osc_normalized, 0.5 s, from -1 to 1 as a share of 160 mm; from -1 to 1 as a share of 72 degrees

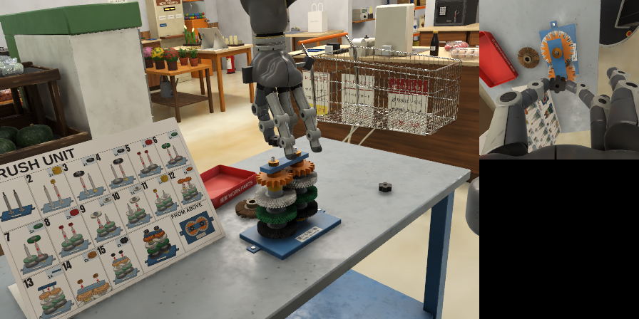R 489 308 1034, 0 -1 -100, -100 3 0, 26, tips 0 -29 175, 30 96 176, 0 20 177, -30 97 176. Base. Camera -225 771 1306, 83 -43 -35, -49 -87 -9

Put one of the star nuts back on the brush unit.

[-0.049, 0.094, -0.019, 0.001, 0.000, 0.120, 0.86, 0.000, 0.000, 0.000, 0.000, 0.000, 0.000, 0.000, 0.000, 0.000, 0.000, 0.000, 0.000, 0.000, 0.000, 0.000]
